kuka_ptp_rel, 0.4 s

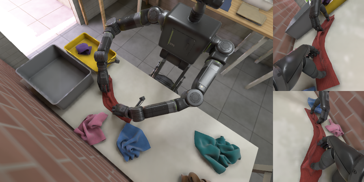R joints 39 56 -40 99 73 -57 -15, 497 -274 18, 2 2 -100, 74 67 3, 71, tips 15 2 124, 21 88 125, 4 89 125, -13 89 122, -27 88 110. L joints 77 5 -82 47 102 -55 -51, 583 -63 18, 0 -3 -100, -15 99 -3, 70, tips 15 -5 124, 21 -90 125, 4 -89 125, -12 -88 122, -28 -90 109. Torso joints 265. Base. Camera 764 115 892, -38 -20 -90, -59 80 7

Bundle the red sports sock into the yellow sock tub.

R: PTP_REL {A1 -0.77, A2 0.99, A3 0.34, A4 0.70, A5 0.52, A6 0.45, A7 -0.16}
R: GRIP(85.3)
R: SET_thumb({thumb_x 0.8, thumb_y -4.1, thumb_z -0.6})
R: SET_index({index_x 0.1, index_y 6.7, index_z 0.3})
R: SET_middle({middle_x 0.0, middle_y 6.2, middle_z 0.0})
R: SET_ring({ring_x 0.0, ring_y 5.5, ring_z 0.0})
R: SET_little({little_x 0.2, little_y 5.3, little_z -1.8})
L: PTP_REL {A1 -0.08, A2 1.11, A3 0.06, A4 1.40, A5 -0.19, A6 -0.02, A7 0.38}
L: GRIP(93.2)
L: SET_thumb({thumb_x 0.4, thumb_y 7.7, thumb_z -0.5})
L: SET_index({index_x -1.1, index_y -7.7, index_z -1.0})
L: SET_middle({middle_x -0.9, middle_y -8.2, middle_z -1.1})
L: SET_ring({ring_x -0.1, ring_y -5.7, ring_z 0.0})
L: SET_little({little_x -0.1, little_y -4.4, little_z -2.0})
